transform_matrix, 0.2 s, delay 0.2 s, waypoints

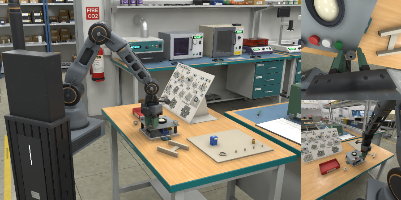R 229 -343 86, 0 -1 -100, -27 -96 1, 32. Base. Camera -1088 -962 666, 86 41 -30, 43 -90 0
matrix: 0.964 -0.266 0.003 0.229 -0.266 -0.964 -0.007 -0.343 0.005 0.006 -1.000 0.086; gripper: 0.032
base: 0.000 0.000 0.000

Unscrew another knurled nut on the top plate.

matrix: 0.785 -0.620 0.002 0.229 -0.620 -0.785 -0.007 -0.343 0.006 0.004 -1.000 0.086; gripper: 0.015
